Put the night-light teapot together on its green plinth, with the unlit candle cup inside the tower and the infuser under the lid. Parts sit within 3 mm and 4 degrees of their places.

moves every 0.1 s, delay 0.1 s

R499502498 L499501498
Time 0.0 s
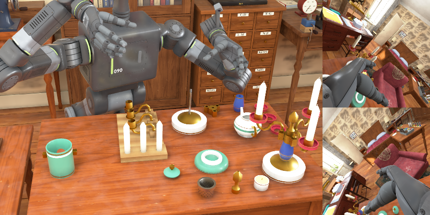C531 R477597510594531487482514403096t515488623i521606624m504606625r487607622l472604602e380632517 L551634547460523412409488539096t515512623i521394624m504394625r487393622l472396602e579686623

L499499498
R500502497e505491500 L499496498e498500506
R500502497e503489501 L499492498e495498505
Re501488503 L499489499e493496506
R499503498e499487504 L499487499e493493508
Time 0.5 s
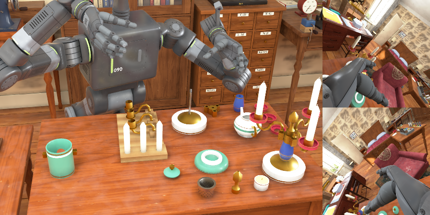C531 R477597510594531487482514403096t515488623i521606624m504606625r487607622l472604602e378631518 L551631547460523412409489539096t515512623i521394624m504394625r487393622l472396602e577685622

Re498485505 L499485498500500500500e493490508
Re497484505 L499482497e492488509
Re496483506 L500481497e492487509
Re496482506 L500480498e492485509
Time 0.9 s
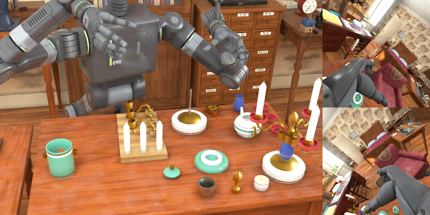C531 R477597510594531487482514403096t515488623i521606624m504606625r487607622l472604602e374627522 L551624548460523411409489539096t515512623i521394624m504394625r487393622l472396602e573679622

Re497483505 L500481498e492485508
Re497482505 L499480497e492485507
Re498482505 L500481497e492485508
Re499483504 L500483497e492487508
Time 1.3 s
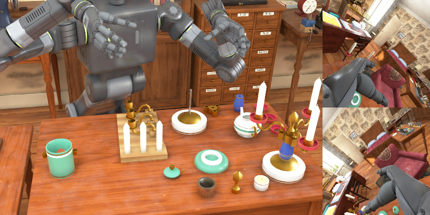C531 R477598510594531487482514403096t515488623i521606624m504606625r487607622l472604602e369622525 L551614548459523412409489539096t515512623i521394624m504394625r487393622l472396602e569671621

R499501498e500485503 L500485497e493489507
Re502486501 L500488497e494491505
Re503488500 L500490497e495494503
Re504490499 L500494497e495497503
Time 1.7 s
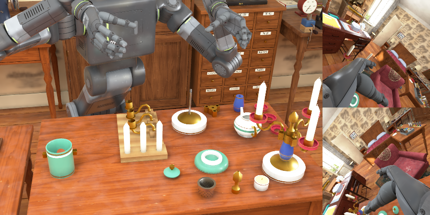C531 R477597510594531487482514403096t515488623i521606624m504606625r487607622l472604602e367618528 L551609547460523412409489539096t515512623i521394624m504394625r487393622l472396602e566667621

R500501498 L500497497e495500502
Le498502503
hold
hold
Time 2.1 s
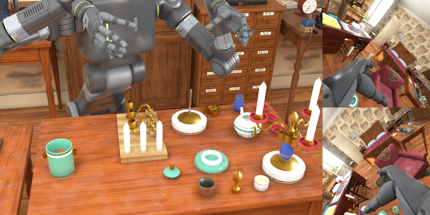C531 R477598510594531487482514403096t515488623i521606624m504606625r487607622l472604602e367617528 L551608547460523412409489539096t515512623i521394624m504394625r487393622l472396602e564667619

hold
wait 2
Li499500500m500507500r500502500
Li497500500m500533494r500520501l501508504
Li495500500m501555473r501551487l503537506
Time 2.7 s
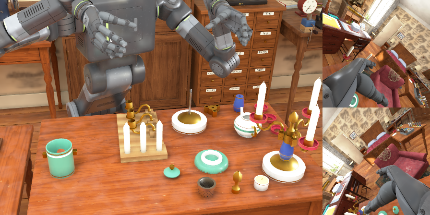C531 R477597510594531487482514403096t515488623i521606624m504606625r487607622l472604602e367617528 L551607547460523411409489539096t515512623i520394624m504399625r487395622l472396602e564667619

R499501498 Lm502549457r502561457l507561486
Li497500500m502526462r502540448l506552460
Lm501508479r502513464l504525456
Lm500503492r501501488l500503472
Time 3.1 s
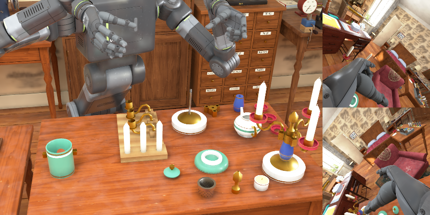C531 R477597510594531487482514403096t515488623i521606624m504606625r487607622l472604602e367617528 L551607547460523411409489539072t515512623i516395624m506456581r490460575l479461578e564667619

Lm500500495r500500498l500500492
Lr500500496l500499496
L499502496501500501500r500499497
L497504492502500501500r500500498
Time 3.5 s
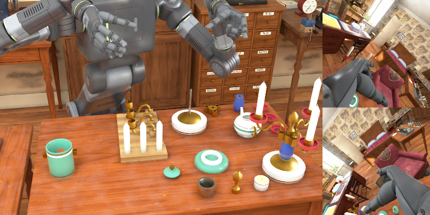C531 R477597510594531487482514403096t515488623i521606624m504606625r487607622l472604602e367617528 L551607547460523411409489539072t515512623i515395624m506456575r490460568l478461561e564667619

L494507487503500502500r500500499e502498503
L491511481505501503500e503497502
L488515476506500505500e503496500
L485519471508500505500e502495497
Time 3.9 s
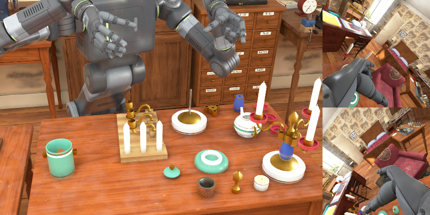C531 R477597510594531487482514403096t515488623i521606624m504606625r487607622l472604602e366617528 L548611542458527413409483539072t515512623i515395624m506456575r490460566l478461560e564666617

L483524468509499505500e502493495
L481529466511498505500e502492494
L480534466512497504500e503491493
L479538466512496502500e503490493
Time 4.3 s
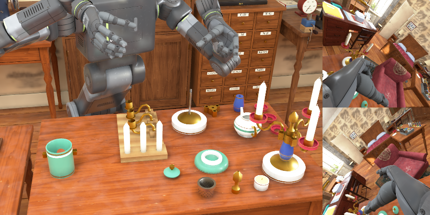C531 R477597510594531487482514403096t515488623i521606624m504606625r487607622l472604602e366617528 L541621530458535417410472534072t515512623i515395624m506456575r490460566l478461560e563662611

L480543468513494501500e502489493
L482545470512492499500e502488493
L486547473512491497500e503487493
L490548477511490495500e503488493
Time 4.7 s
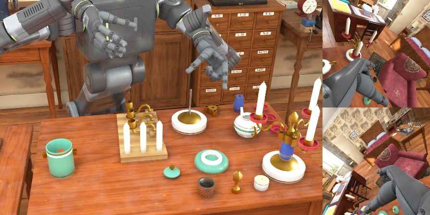C531 R477597510594531487482514403096t515488623i521606624m504606625r487607622l472604602e366617528 L533640517466549420407467520072t515512623i515395624m506456575r490460566l478461560e562657605

L495547481509490493500e503487494
L500545485508489491500e504488495
L504541488506489490500e504488496
L508536491504490489500e504488497
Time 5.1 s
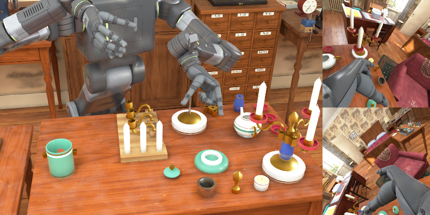C531 R477597510594531487482514403096t515488623i521606624m504606625r487607622l472604602e367617528 L532659511484562423403476501072t515512623i515395624m506456575r490460566l478461560e561651600

L511532493503491489500e505489499
L513527495502492490500e505490499
L513522496501493491500e505492500
L512516497500495492500e505493502
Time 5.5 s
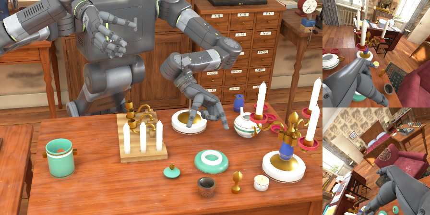C531 R477597510594531487482514403096t515488623i521606624m504606625r487607622l472604602e367617528 L538671509503565424401491488072t515512623i515395624m506456575r490460566l478461560e560647597

L509512498500496493500e505494503
L506507498500497496500e506495504
L503505498500498498500
hold
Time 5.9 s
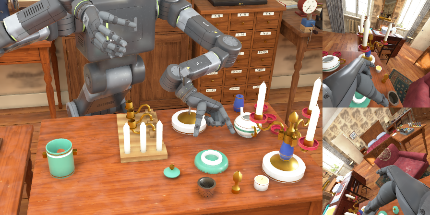C531 R477597510594531487482514403096t515488623i521606624m504606625r487607622l472604602e367617528 L542675509513564424401500483072t515512623i515395624m506456575r490460566l478461560e560645596

hold
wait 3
L499503496
hold
hold
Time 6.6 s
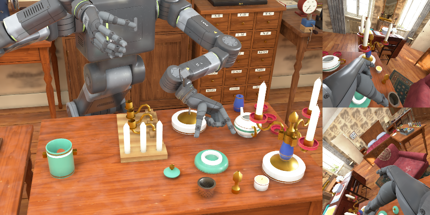C531 R477597510594531487482514403096t515488623i521606624m504606625r487607622l472604602e367617528 L542676508513564424402500483072t515512623i515395624m506456575r490460566l478461560e559646596

hold
L505505497501499500500t500497501i500508502
L512510495501498500500t500491501i500513501
L519516493501497500500t500489501i500515501e505512511
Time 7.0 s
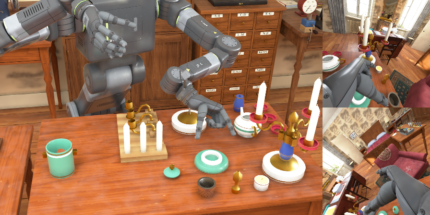C531 R477597510594531487482514403096t515488623i521606624m504606625r487607622l472604602e367617528 L545678507515565425402500481060t515506624i515406626m506456575r490460566l478461560e559646596

L525521491501495500500t500488500i500511500e504516512
L531526489501494500500t500488500i500505500e503512510
L535528487501494500500t500499500e501513509
L537529487501493500500t500491501i500511500m500500498r500500499l501500499e498516508
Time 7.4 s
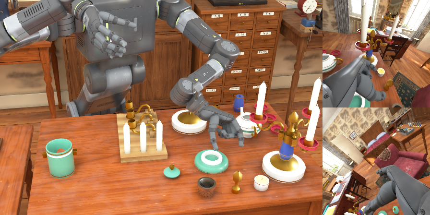C531 R477597510594531487482514403096t515488623i521606624m504606625r487607622l472604602e367617528 L557687504520566427403500474045t515495624i515413625m506456575r490460566l478461560e558652598

L536530488501493500500t500497500i500502500m500500499r499500500l501500500e496513505
L532527489501494500500t500493500i500505500r500500499
L527522490501495500500t500500499i500496500m500500501r500500501
L519517492501496500500
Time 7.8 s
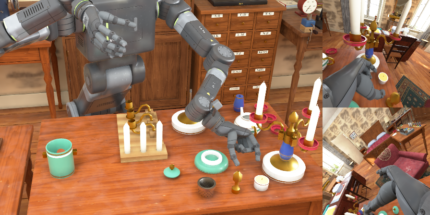C531 R477597510594531487482514403096t515488623i521606624m504606625r487607622l472604602e366617528 L571697500526567430406500466037t515490625i515419626m506456574r490460566l479461559e553655596

L513511494500497500500
L507507496
Lr500500499
hold
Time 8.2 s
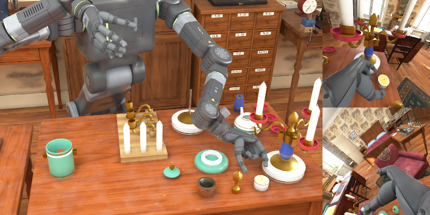C531 R477597510594531487482514403096t515488623i521606624m504606625r487607622l472604602e366617528 L574700499528567431407500463041t515492624i515416626m506456574r490460566l479461560e552656595

hold
L502505494t500497501i500502500
L505509490t500495501i500504500
L507512487t501486499i501512499m500500497r500500498l500500498
L507513486t500499500i500502500m500501500r500499500l499500500
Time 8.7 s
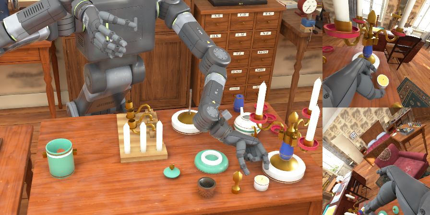C531 R477597510594531487482514403096t515488623i521606624m504606625r487607622l472604602e367617528 L576703496528567431407500463032t516485625i515421625m506456574r490460565l479461559e549656593

L506513487i499497500m500500501r500500501l500500501
L505512488i499494500r500500501
L504511489
L503509490
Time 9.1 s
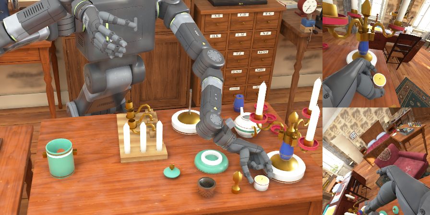C531 R477597510594531487482514403096t515488623i521606624m504606625r487607622l472604602e367617528 L578707493528567431407500463036t515488625i515418625m506456575r490460566l479461560e542656589

L502506492
hold
hold
L500503497
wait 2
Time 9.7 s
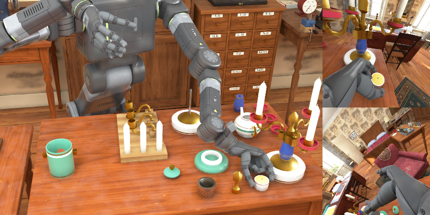C531 R477597510594531487482514403096t515488623i521606624m504606625r487607622l472604602e367617528 L579708492528567431407500463036t515488625i515418625m506456575r490460566l479461560e540656587

hold
Rr500499500
Ri501500500m501500500r500480501l501492504
Ri502500500m502500500r501448487l503463506
Ri502500500r502438457l507439486
Rr502460448l506448460
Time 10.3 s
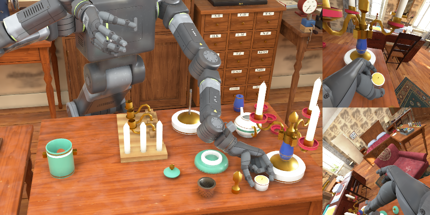C531 R477597510594531487482514403096t515488623i523605624m506606625r489552605l475563607e367617528 L579708492528567431407500463036t515488625i515418625m506456575r490460566l479461560e540656587

Rr502488462l504475456
Rr501499488l500497472
Rr500500498l500500492
Rr500500498l501500498 Lt500496500i501503500
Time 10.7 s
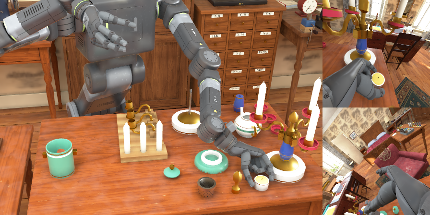C531 R477597510594531487482514403096t515488623i523606624m506606625r490540569l478538562e367617528 L579708492528567431407500463036t515488625i515418625m506456575r490460566l479461560e540656587

Rr500500498l501500498 Lt500493500i501505500
Rr500500498 Li500505500
Rr500500498 Lt500496500i500505500
Lt500496500i500504500
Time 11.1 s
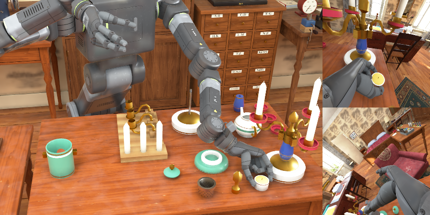C531 R477597510594531487482514403096t515488623i523606624m506606625r490540566l479539560e367617528 L579708492528567431407500463027t515482625i515424625m506456575r490460566l479461560e540656587

Lt500496500i500505500
Lt500497499i500503500m500500499l500500499
Lt500490498i501510499m500500497r500500498l500500498
Lt501484496i502516497r500500497l501500497
Lt501483496i502517496m500500497r500500497
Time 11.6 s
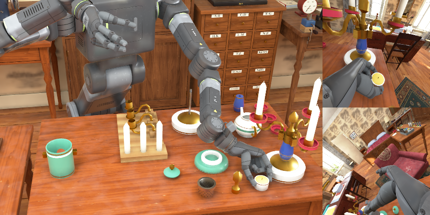C531 R477597510594531487482514403096t515488623i523606624m506606625r490540566l479539560e367617528 L579708492528567431407500463024t515479624i516425626m506456572r490460564l479461557e540656587

R500502498 L500501497t502482496i502518496m500500497r500500497l501499497
R501506497500497501500 L498493499m500500497r500500497
R502511495500493501500 L495485501m500500497r500500497l500500498
R504517493500489502500 L489481506501505500500m500500497r500500497l500500498e538497523
